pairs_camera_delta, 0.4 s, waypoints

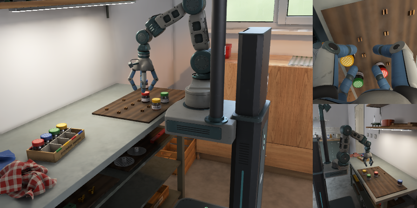R -70 -86 1696, -4 94 34, -11 -34 93, 56, tips 0 -38 157, 38 0 157, 0 38 157, -38 0 157. Base. Camera 592, -3 -95 -32

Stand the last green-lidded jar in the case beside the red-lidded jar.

position x=+113 y=-10 z=+107 rotation rx=-1.0 ry=-19.2 rz=-11.0 grip=-1 index index_x=+0 index_y=+0 index_z=+0 middle middle_x=+0 middle_y=+0 middle_z=+0 ring ring_x=+0 ring_y=+0 ring_z=+0 | base forward=+0 left=+0 turn_left=+0.0
